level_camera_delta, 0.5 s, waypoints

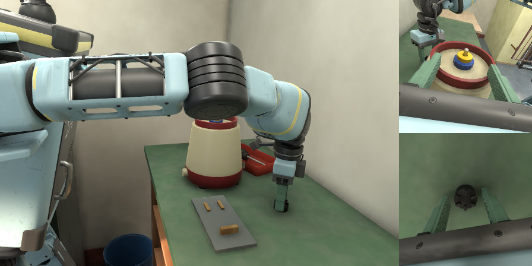R 221 374 639, 0 100 0, 38 0 92, 52. L 47 194 851, 18 15 -97, -98 0 -18, 75. Base. Camera 399, 1 30 95, 100 -3 0

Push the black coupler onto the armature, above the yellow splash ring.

R502512500500500500460 L500510500503500500501 B500500500
